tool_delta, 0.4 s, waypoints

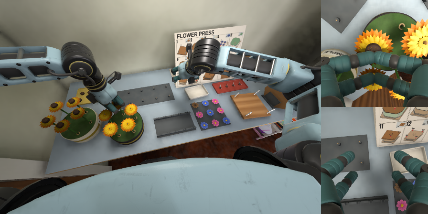R 106 368 388, -7 84 54, 99 0 13, 58, tips 19 -37 131, 19 37 131, -19 37 131, -19 -37 131. L -198 390 232, 0 100 1, 83 0 -56, 0, tips 19 5 107, 19 -6 107, -19 -6 108, -19 6 109. Base. Camera 550, 0 86 51, 100 0 0

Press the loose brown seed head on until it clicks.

R500500500500500499499t500500500i500500500m500500500r500500500 L499498494500498501500t500497499i500505499m500505497r500495496 B500500500
